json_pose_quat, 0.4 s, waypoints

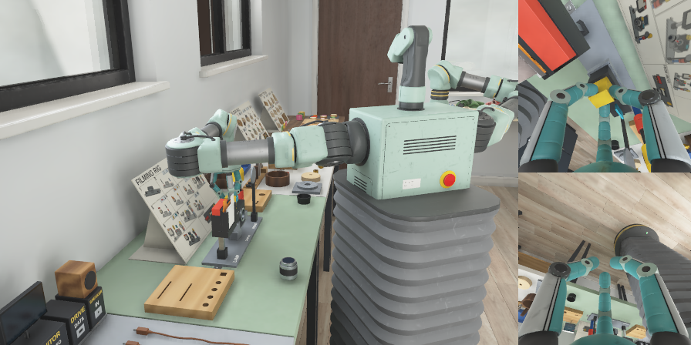R 390 -361 280, 0 0 -100, -86 52 0, 19, tips 0 -18 146, 15 9 147, -15 9 146. L 340 430 167, -2 -3 -100, 49 87 -3, 21, tips 0 16 145, 17 -10 146, -17 -10 146. Base. Camera -981 684 670, 92 -25 -30, -27 -96 -2
{"right": {"position": [0.390, -0.361, 0.280], "rotation": [0.002, -0.491, 0.871, -0.001], "gripper": 0.019, "thumb": [0.000, -0.018, 0.146], "index": [0.015, 0.009, 0.147], "middle": [-0.015, 0.009, 0.146]}, "left": {"position": [0.340, 0.430, 0.167], "rotation": [0.007, -0.251, -0.968, 0.015], "gripper": 0.021, "thumb": [0.000, 0.016, 0.145], "index": [0.017, -0.010, 0.146], "middle": [-0.017, -0.010, 0.146]}, "base": [0.000, 0.000, 0.000]}

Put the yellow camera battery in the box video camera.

{"right": {"gripper": 0.020, "thumb": [0.000, -0.019, 0.146], "index": [0.015, 0.009, 0.146], "middle": [-0.016, 0.010, 0.146]}, "left": {"position": [0.340, 0.430, 0.145], "gripper": 0.007, "thumb": [0.000, 0.008, 0.141], "index": [-0.007, -0.003, 0.133], "middle": [0.005, -0.004, 0.135]}}
